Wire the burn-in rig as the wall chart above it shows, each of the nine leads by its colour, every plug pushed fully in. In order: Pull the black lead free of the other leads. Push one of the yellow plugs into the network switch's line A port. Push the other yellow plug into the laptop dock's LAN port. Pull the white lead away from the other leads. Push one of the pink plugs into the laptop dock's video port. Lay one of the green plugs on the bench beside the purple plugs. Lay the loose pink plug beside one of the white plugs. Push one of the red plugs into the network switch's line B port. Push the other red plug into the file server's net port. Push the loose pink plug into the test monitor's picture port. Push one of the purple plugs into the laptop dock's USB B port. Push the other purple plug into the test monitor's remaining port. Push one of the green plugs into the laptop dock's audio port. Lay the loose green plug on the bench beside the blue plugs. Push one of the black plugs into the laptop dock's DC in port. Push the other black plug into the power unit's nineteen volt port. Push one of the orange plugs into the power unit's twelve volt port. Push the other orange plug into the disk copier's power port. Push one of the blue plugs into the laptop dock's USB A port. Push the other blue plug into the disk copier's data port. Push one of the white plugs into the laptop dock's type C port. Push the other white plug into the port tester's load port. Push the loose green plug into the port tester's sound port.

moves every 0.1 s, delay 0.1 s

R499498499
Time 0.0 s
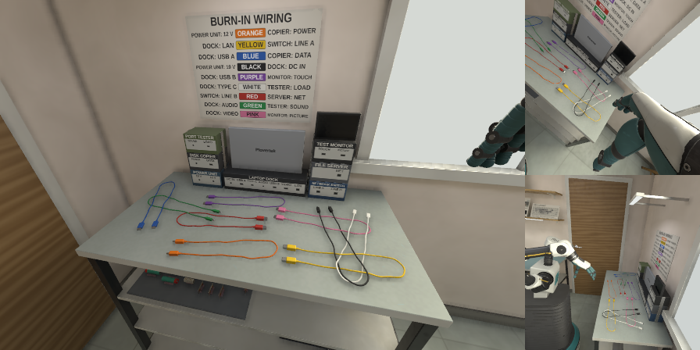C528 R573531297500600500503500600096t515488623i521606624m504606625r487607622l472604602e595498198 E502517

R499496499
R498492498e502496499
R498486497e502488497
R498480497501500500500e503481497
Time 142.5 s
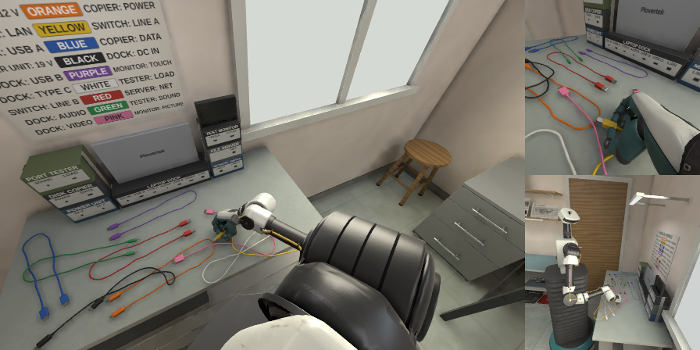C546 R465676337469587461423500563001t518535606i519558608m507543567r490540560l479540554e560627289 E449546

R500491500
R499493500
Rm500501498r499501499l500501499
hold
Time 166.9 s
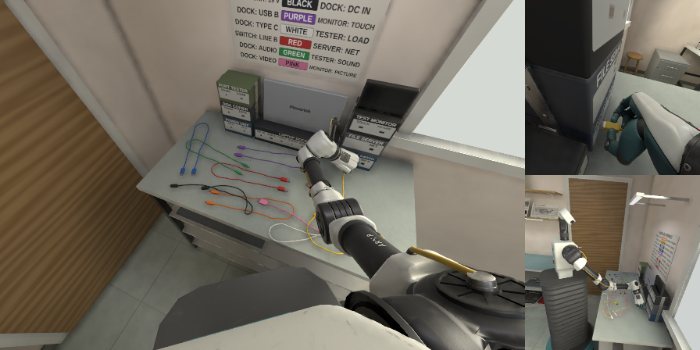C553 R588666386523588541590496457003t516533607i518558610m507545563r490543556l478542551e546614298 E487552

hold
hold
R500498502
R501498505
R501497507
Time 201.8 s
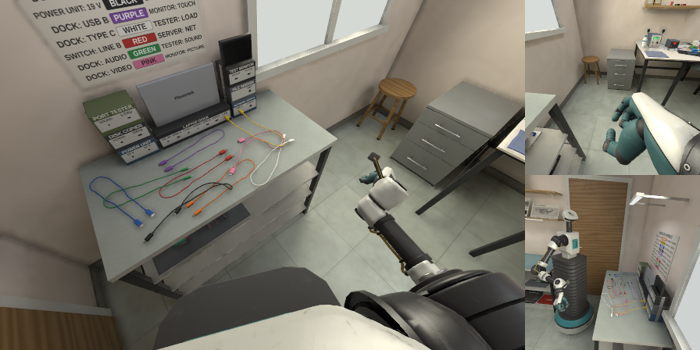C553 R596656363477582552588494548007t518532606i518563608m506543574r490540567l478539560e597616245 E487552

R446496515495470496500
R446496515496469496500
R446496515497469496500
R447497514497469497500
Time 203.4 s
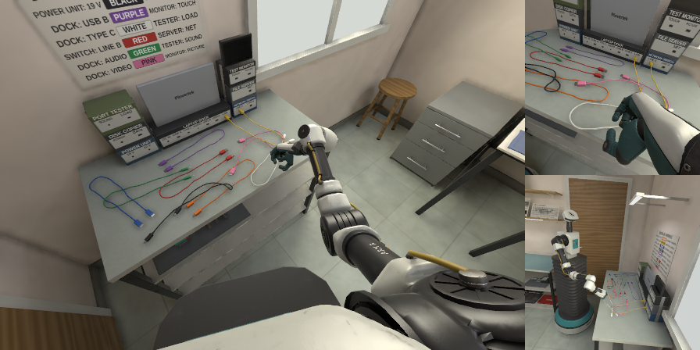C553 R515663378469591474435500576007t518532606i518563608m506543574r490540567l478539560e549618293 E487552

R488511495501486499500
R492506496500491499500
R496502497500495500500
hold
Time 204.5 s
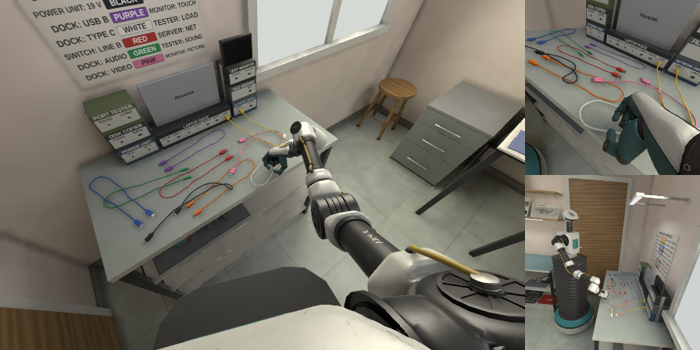C553 R511668377476592469422500562007t518532606i518563608m506543574r490540567l478539560e543612300 E487552

hold
hold
R494504491501495499500
R489510485501491499500
R490513486500492500500
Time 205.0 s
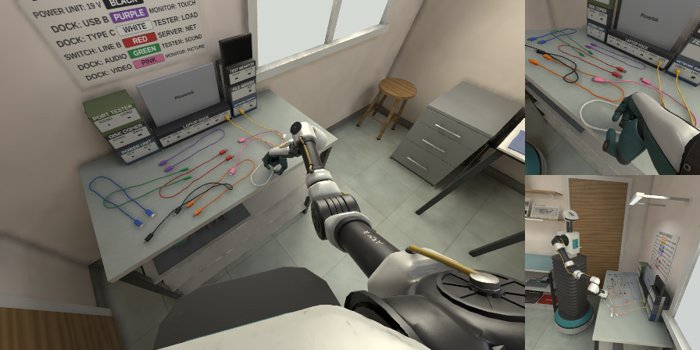C553 R511669376477592469420500560007t518532606i518563608m506543574r490540567l478539560e543613300 E487552

R495511493500496500500
R498507497
R499504498
R500502499
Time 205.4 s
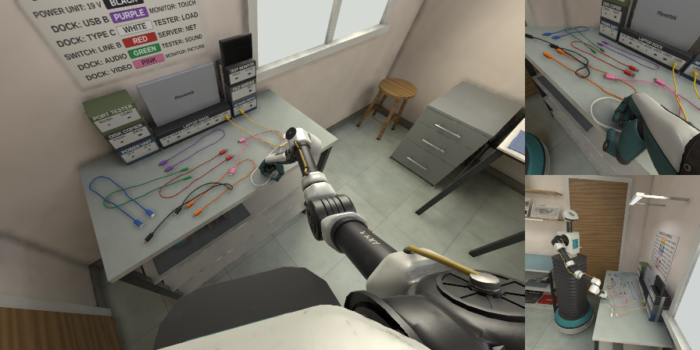C553 R508674372479592467416500554007t518532606i518563608m506543574r490540567l478539560e541612300 E487552

hold
hold
Rt500505500i501495500
hold
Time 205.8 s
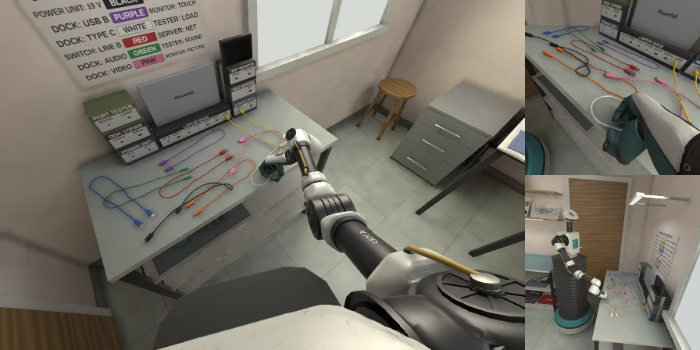C553 R508675372479592467416500554006t518532606i518562608m506543574r490540567l478539560e541612300 E487552

hold
Ri500495500
hold
Rt500501500i500495500
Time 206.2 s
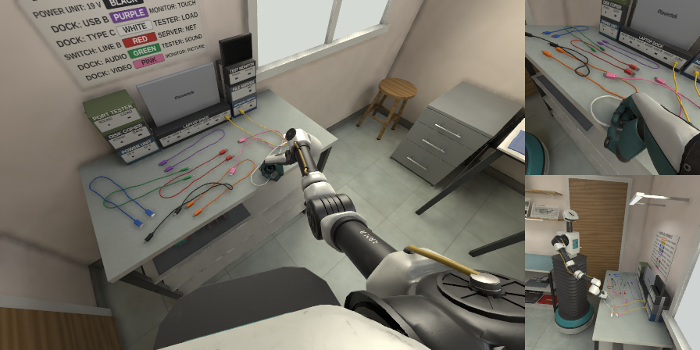C553 R508675372479592467416500554000t518537606i519556608m506543574r490540567l478539560e541612300 E487552

Rt500498500i500499500r500500499
Rt501506496i502493495m500500498r500500498l501500498
Rt502515491i503486490m500500497r500500497l501500497
Rt503520488i504483488m500500497r500500497
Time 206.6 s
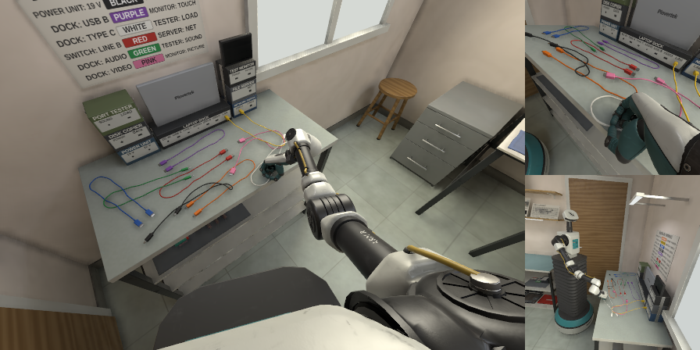C553 R508675372479592467416500554000t518539605i520551606m506543573r490540565l479539559e541612300 E487552

Rm500500497r500500497l500500497
R499496499t502518489i503484489m500500497r500500497
R499493499t503518488m500500497r500500497l501500498
R499484499t503519487i504483487m500500497r500500497l501501498
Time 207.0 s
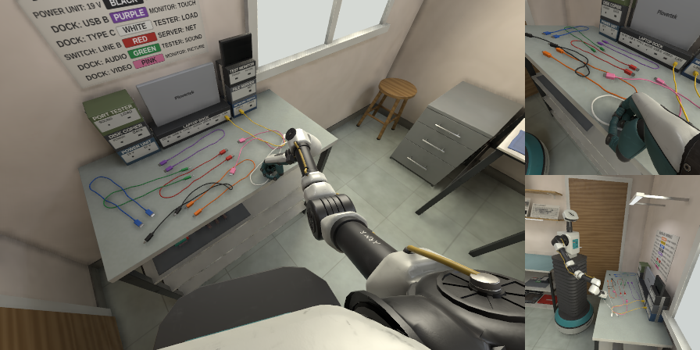C553 R508675372479592467416500554000t518541605i520549606m506544569r490540561l479540555e541612300 E487552

R499477498i504482486m500500497r500500497l500501498
R500482498t503520486m500500497l500500498
Ri504483487m500500497r500501498l500500498
Rt503520486l500501498
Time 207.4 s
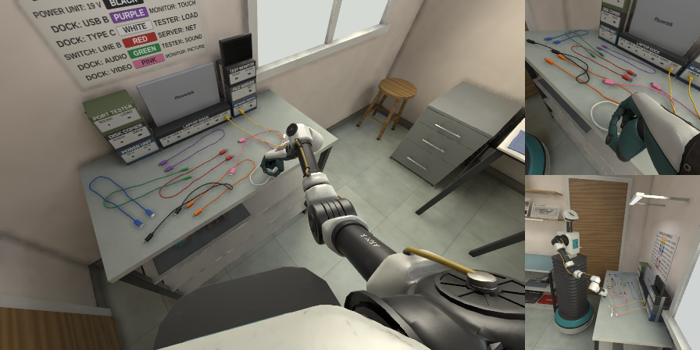C553 R508668372479592468416500554000t518541606i520549607m507544565r490540558l479540553e542614298 E487552

Rm500501498
Rt503517488i504485489m500501498r499501498l500501499
Rt502513491i503490492m500501497r499501497l500501498
Rt501508494i502494495
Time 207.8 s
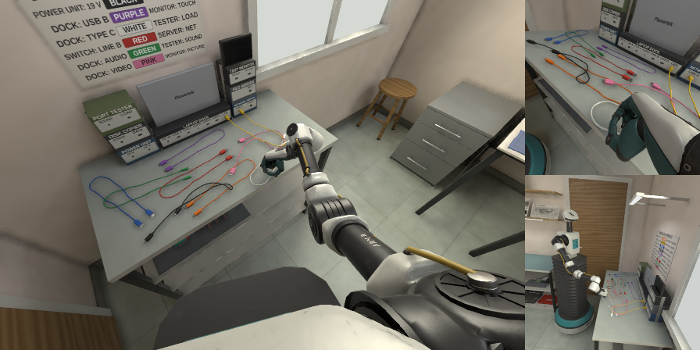C553 R508669372479592467416500554000t518541606i520549607m507545563r490541556l478541551e542614298 E487552

R499498499t500504497i501497498
R500500503500498500500t501501498i501500499m500500501r500500501
R503502508500495500500t500495500i500508501m500497504r500499504l501497503
R503502507t500489502i499514502m500499508r500499507l501497509
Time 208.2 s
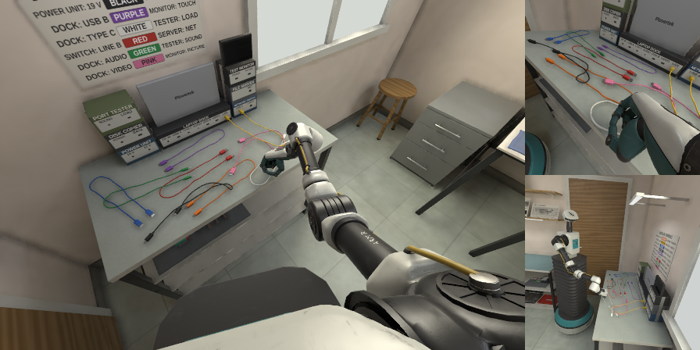C553 R509669373480592467415500552000t517540605i520551606m507545562r490541555l478542550e541613300 E487552

R501500503500498500500t500488503i499514502m500500511r500499510
Rt500493501i498508501
Rt500498499i499502500m500500505
R501501503501499500500t500501499i499499500l500500501
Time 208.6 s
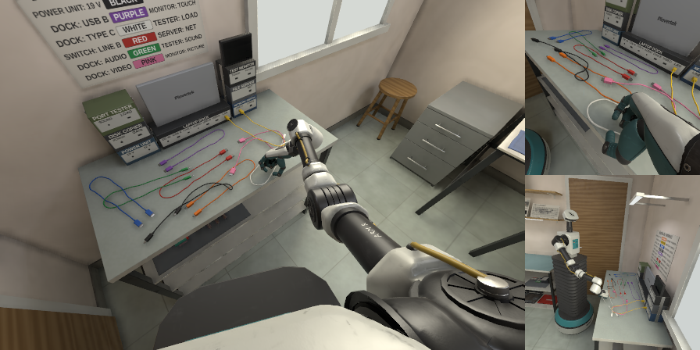C553 R509670375481592466413500549011t517529607i518566608m507544573r490540565l479539558e541608304 E487552

R503503508500496500500l500500501
R503504507500496500500t500501500i500499500
R501505502t500501500e495459526
R500505496t500501500i500499499e496471517
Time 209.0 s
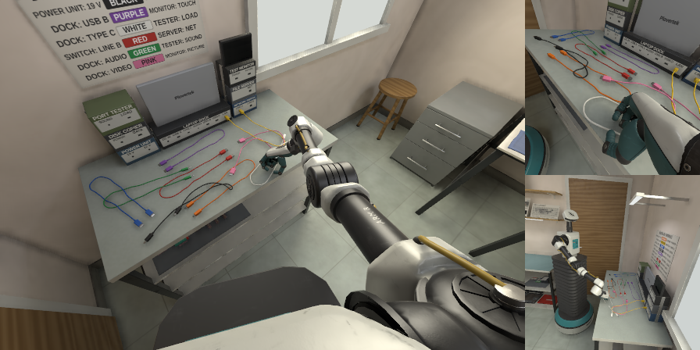C553 R510672377482592465411500546009t517530606i518564608m507543574r490540566l478539559e539597312 E487552

Re498485508
Rt500501500i500499500
Ri500499500
hold
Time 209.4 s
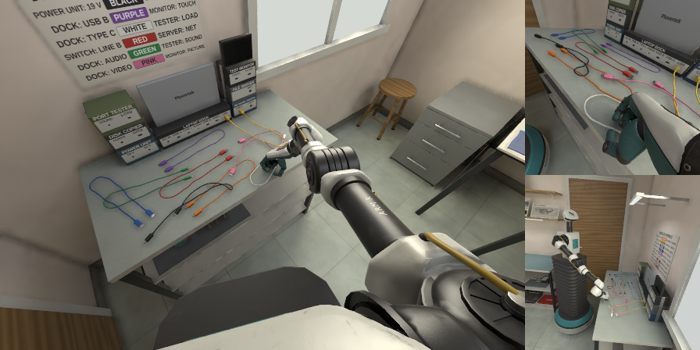C553 R511673377482592465411500546008t517530606i518563608m507543574r490540566l478539559e538589317 E487552

hold
hold
R500500497
R500502496
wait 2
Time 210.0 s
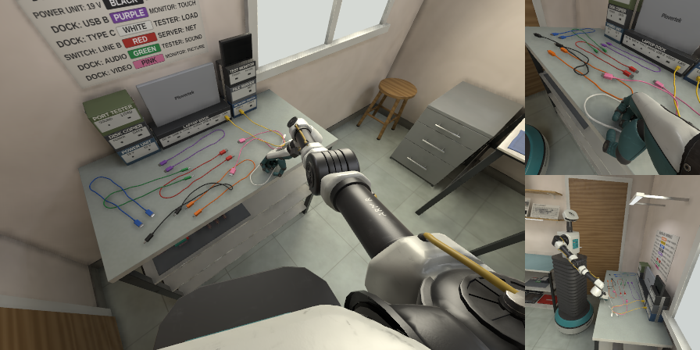C553 R511674377482592465411500546007t517531606i518563608m507543574r490540566l478539559e538591316 E487552

hold
hold
R500498498
hold
R500499497
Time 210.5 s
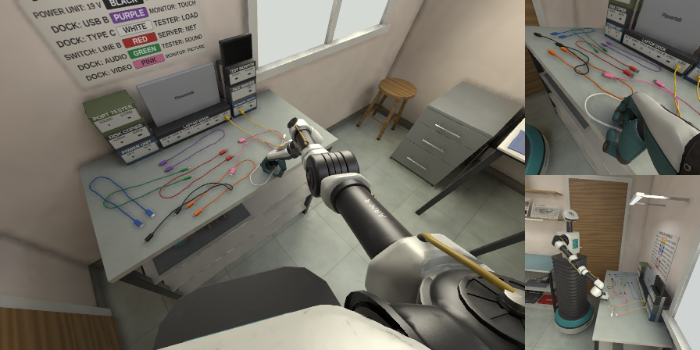C553 R511674376482592466411500546007t517531606i518563608m507543574r490540566l478539559e539591315 E487552

hold
hold
R499498498
hold
hold
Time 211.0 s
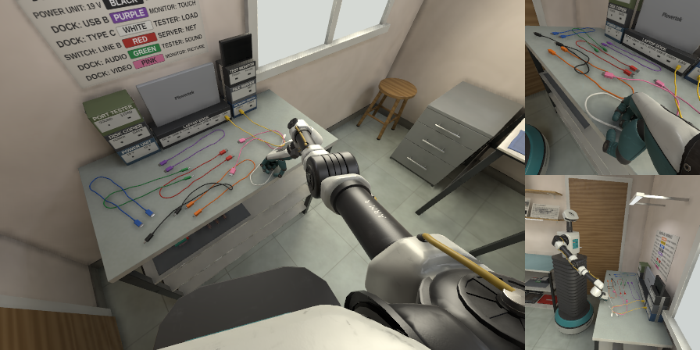C553 R511675376482592466411500546007t517531606i518563608m507543574r490540566l478539559e539592315 E487552

hold
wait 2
Re500496503
R499498497
hold
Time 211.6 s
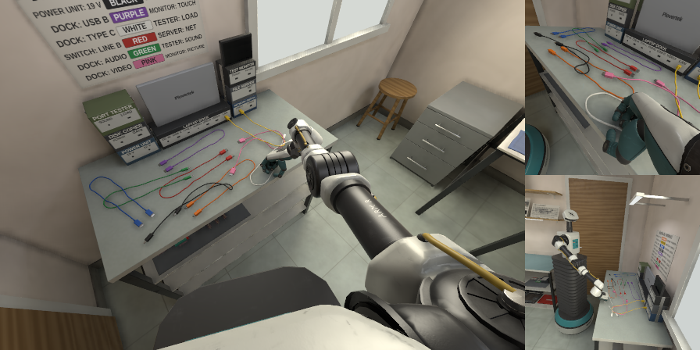C553 R511675376482592465411500546007t517531606i518563608m507543574r490540566l478539559e539591315 E487552

hold
hold
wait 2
R500498498e501505497
R500499498e501508495
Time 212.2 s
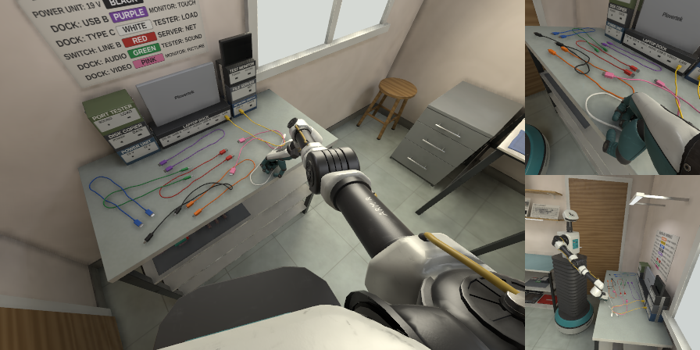C553 R511675376482592465411500546007t517531606i518563608m507543574r490540566l478539559e538590316 E487552

Re501507496
hold
hold
R499498498500500499500
hold
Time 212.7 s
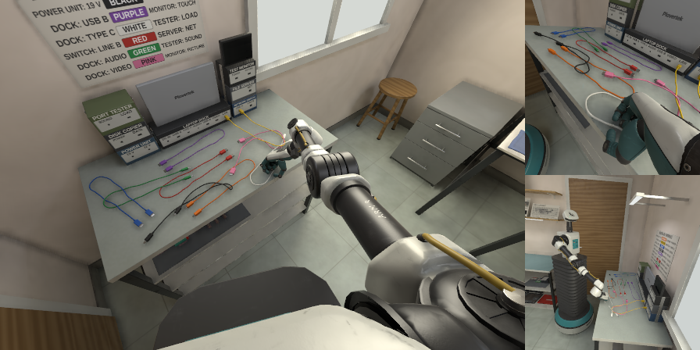C553 R511675376482592465411500546007t517531606i518563608m507543574r490540566l478539559e539592315 E487552

Rt500504500i500495500
Re501504498
Rt500504500i500495500
R500499497i501495500
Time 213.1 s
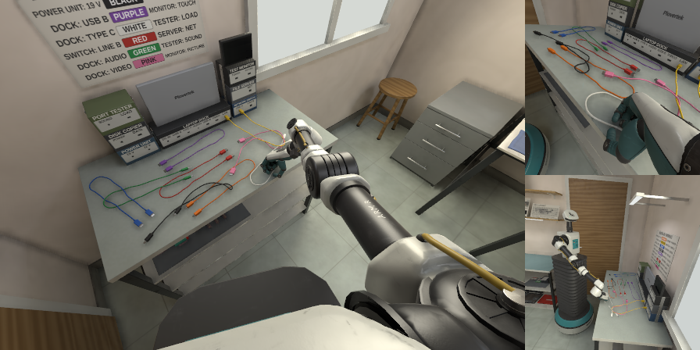C553 R511675376483592465411501546004t517533606i518561608m507543574r490540566l478539559e539593315 E487552

Rt500502500i501495500
Rt501500500i501495500
Rt500497500i500495499
Ri500495499
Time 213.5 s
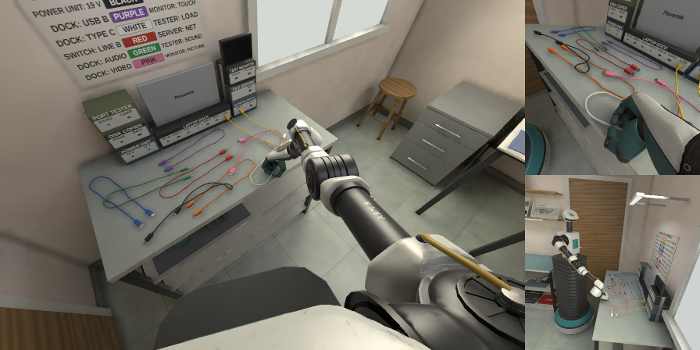C553 R511675376483592465411501546000t518536606i519554608m507543574r490540566l478539559e539593314 E487552

Ri501496499
Rt500503499i500499499
Rt501512495i502492494m500500498r500500498l500500498
R499497498t502519490i503486489m500500497r500500497l501500497
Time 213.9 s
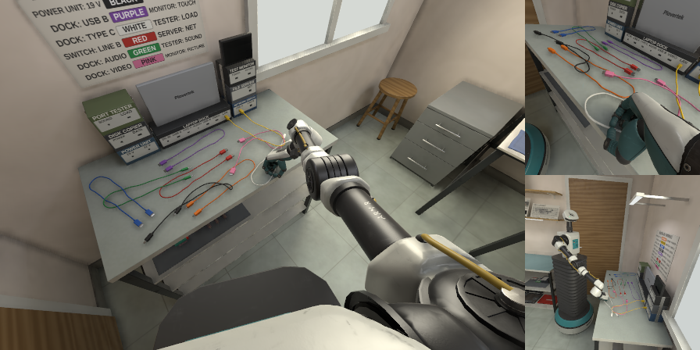C553 R511675376483592465411501546000t518534606i520549607m507543574r490540566l478539559e539593314 E487552

Rt503521487i504483486m500500497r500500497
Rt503519489i504484488m500500497r500500497l501501497
Rm500500497r500500497e501504497
R499496498m500500497r500500497l500500498
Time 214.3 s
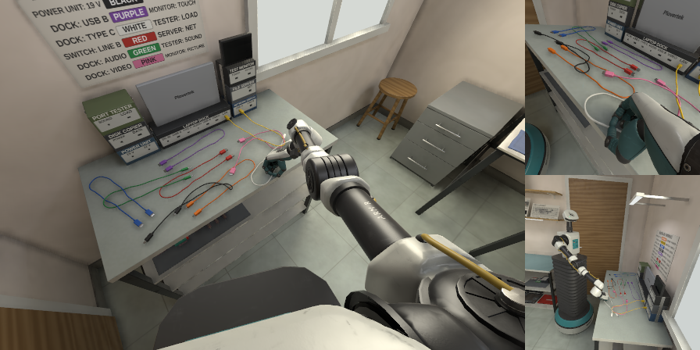C553 R511675376483592465411501546000t518537606i520549607m507543571r490540562l479539556e539593314 E487552

R499493498t502517489i503485488m500500497r500500497l500500498
R499490498t502518489m500500497l500501498
R500488497t503519488i504484487m500500497r500501497l500501498
R500483498m500500497l500501498
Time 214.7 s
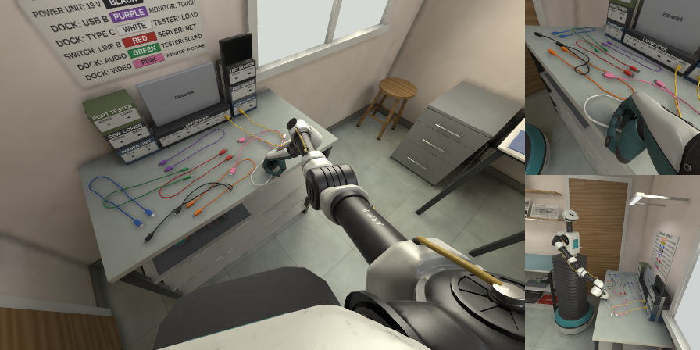C553 R511673376483592465411501546000t518537607i520549608m507543567r490540559l479540553e540600310 E487552

R500483498t503520487i504483486m500501498
Rm500501498r500501499l500501499
R499496498i504482485
Rt503521486r500502499
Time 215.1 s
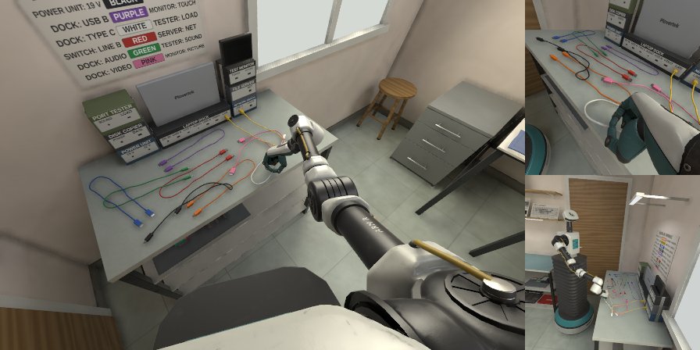C553 R511668376483592466411501546000t518537607i519549608m507544564r490541557l478541551e541604307 E487552

hold
R501497498t503522485i504481484
R505497497i505481483r499501500
R510497495500499500500t503523484i505480483
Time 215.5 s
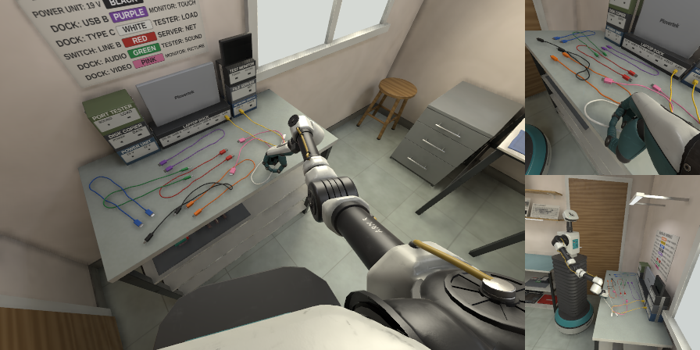C553 R511668376483592465411501546000t518538607i520549608m507545563r490543556l478542551e541604307 E487552

R515496494500498501500
R519495492500498501500
R523494490499498501500i505480482
R525493488499497501500
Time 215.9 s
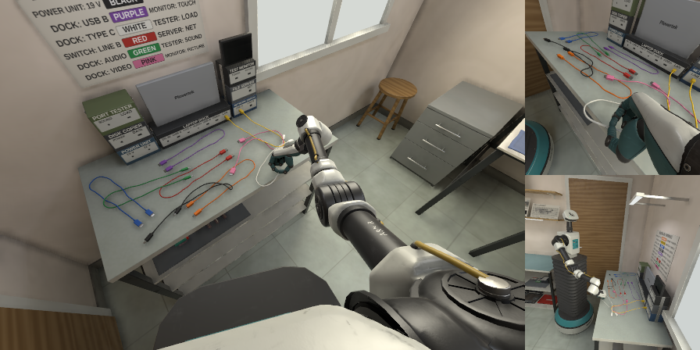C553 R518667373483592465410500544000t517538608i519549608m507544563r490543556l478542551e545607305 E487552

R525493487499497501500
R524493485499497500500
R523492484499496500500
R522492483499495501500t504522484
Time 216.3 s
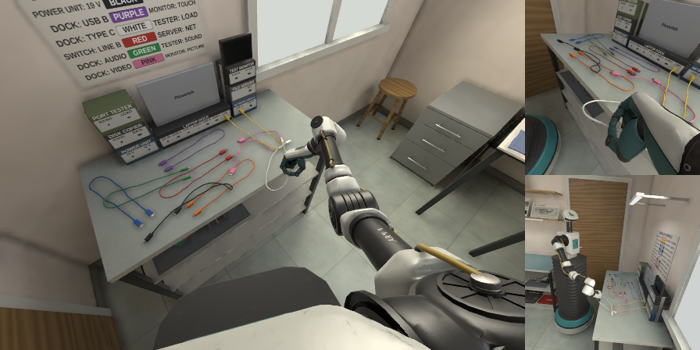C553 R529665368484591463408500540000t517539607i520548607m507544563r490543556l478542551e553610301 E487552

R522492482499495501500
R521492481499495500500
R520492481498495500500
R518492481498495500500
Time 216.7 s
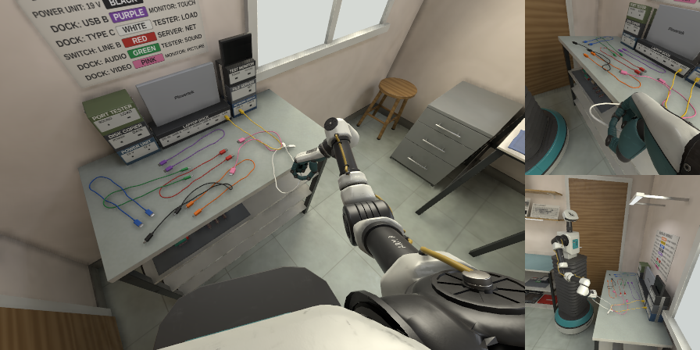C553 R538662361486591461405500533000t517539607i520548607m507544563r490543556l478542551e561613296 E487552

R515492483499496500500
R512493486499497500500
R508495490499498501500
R505496493500498501500
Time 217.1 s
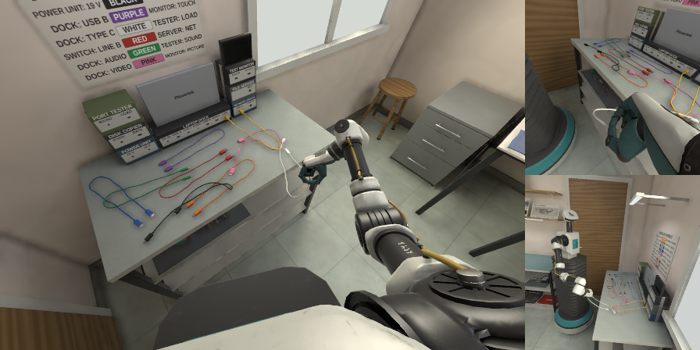C553 R545659355488590459404500528000t517539607i520548607m507544563r490543556l478542551e568614292 E487552

R502498496500499500500
hold
hold
hold
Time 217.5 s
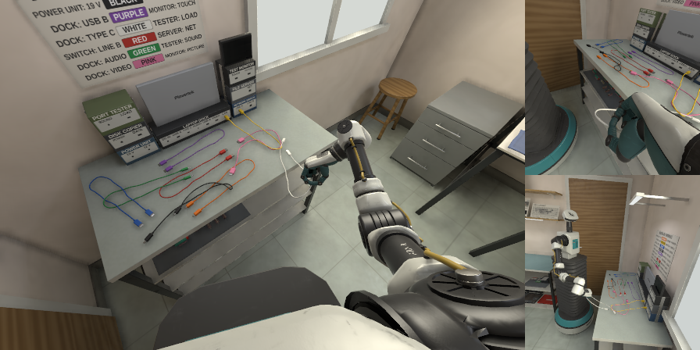C553 R546659354488590458404500526000t517539607i520548607m507544563r490543556l478542551e570614291 E487552

hold
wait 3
R500496494
R501493488
R502489481499499500500
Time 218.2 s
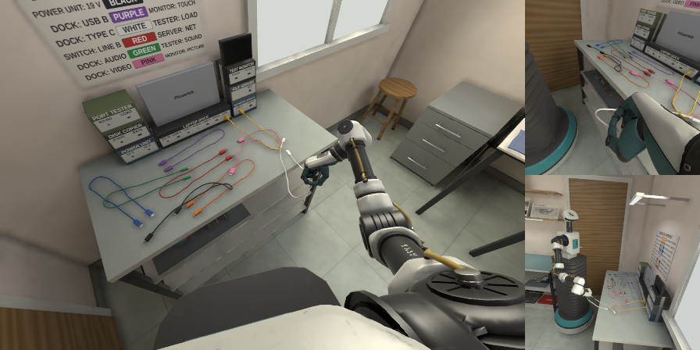C553 R546659352488590458404500526000t517539607i520548607m507544563r490543556l478542551e571615290 E487552

R502486476
R502484471498499500500
R502482467498499501500
R502481466498499501500
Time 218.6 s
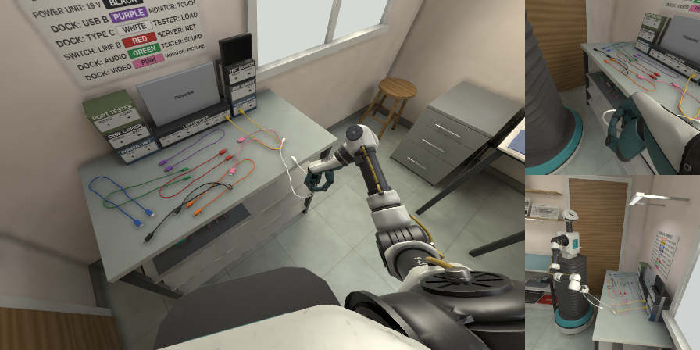C553 R547653342489589457403500525000t517539607i520548607m507544563r490543556l478542551e579617282 E487552

R503481466498499501500
R502483470497499501500
R501486475
R500490483
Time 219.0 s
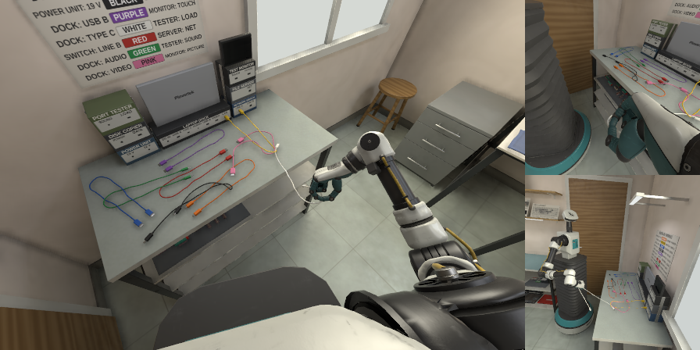C553 R548646329489588454403500524000t517539607i520548607m507544563r490543556l478542551e592613272 E487552

R500493488499499500500
R500495493
hold
hold
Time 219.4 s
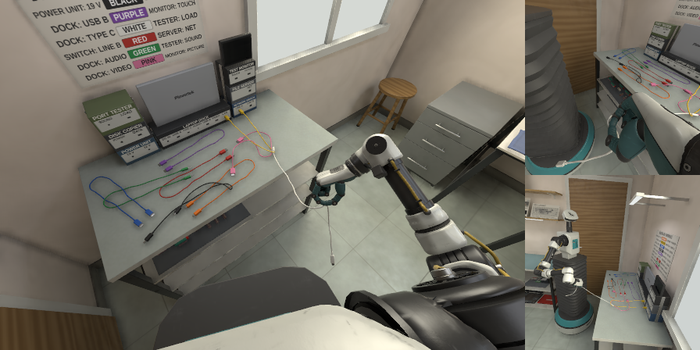C553 R549644325489588453403500523000t517539607i520548607m507544563r490543556l478542551e598609268 E487552

hold
hold
R499499500
R498499500
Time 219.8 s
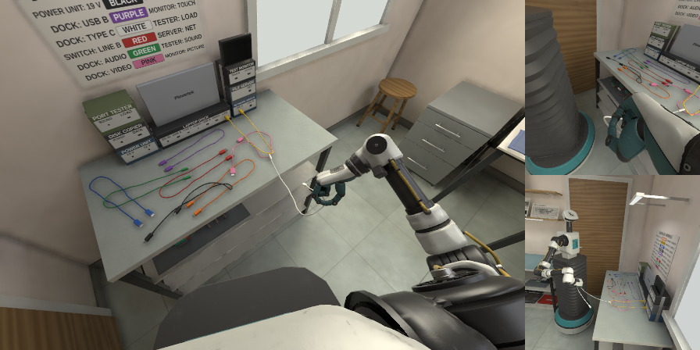C553 R549644325489588453403500523000t517539607i520548607m507544563r490543556l478542551e598609268 E487552

hold
hold
hold
hold
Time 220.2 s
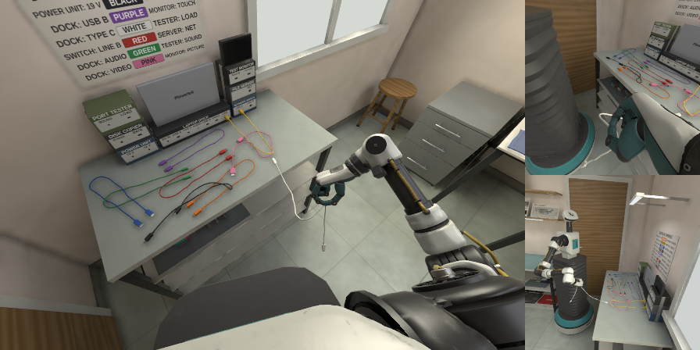C553 R548644325489588453403500523000t517539607i520548607m507544563r490543556l478542551e598610268 E487552

hold
R499499500
hold
R500497498
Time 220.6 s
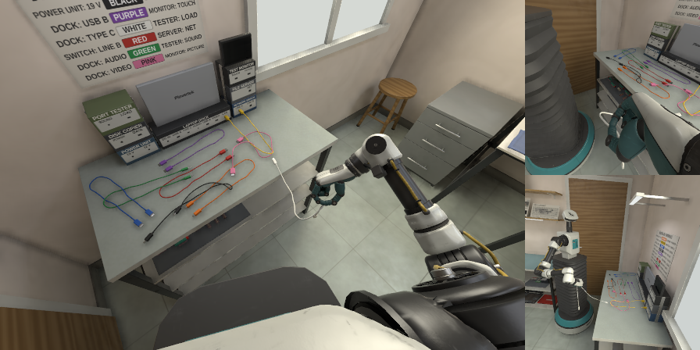C553 R548644325489588453403500523000t517539607i520548607m507544563r490543556l478542551e598610268 E487552

R501496496
R501496495
R501496494
R501495495
